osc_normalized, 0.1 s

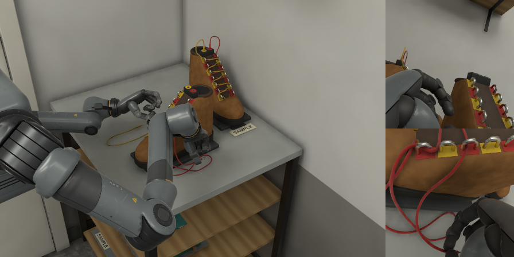R 590 -114 55, 8 -32 -94, 71 68 -17, 0, tips 17 38 107, 24 52 109, 6 44 68, -13 41 61. L 588 101 130, 40 -86 -31, -81 -18 -55, 4, tips 17 -32 107, 25 -61 109, 6 -44 75, -13 -40 67. Base. Camera -100 -944 951, 51 64 -58, 78 -62 0

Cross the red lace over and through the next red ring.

[-0.007, 0.007, 0.042, -0.064, 0.015, 0.193, 1.00, 0.000, 0.000, 0.000, 0.000, 0.000, 0.000, 0.000, 0.000, 0.000, 0.000, 0.000, 0.000, 0.000, 0.000, 0.000, 0.000, 0.000, 0.000, 0.92, 0.000, 0.000, 0.000, 0.000, 0.000, 0.000, 0.000, 0.000, 0.000, 0.000, 0.000, 0.000, 0.000, 0.000, 0.000]
